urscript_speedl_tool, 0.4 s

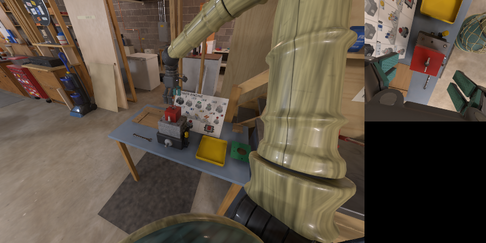R -57 348 665, 0 100 -1, -37 -1 -93, 112. Base. Head -32 38. Camera 682, 0 62 79, 100 0 0

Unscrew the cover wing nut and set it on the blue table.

speedl(in_tool([0.000, 0.003, 0.010, 0.01, 0.00, 0.00]), a=5)
rq_move(91)
set_base([0.000, 0.000, 0.000])
set_head([0.00, 0.00])
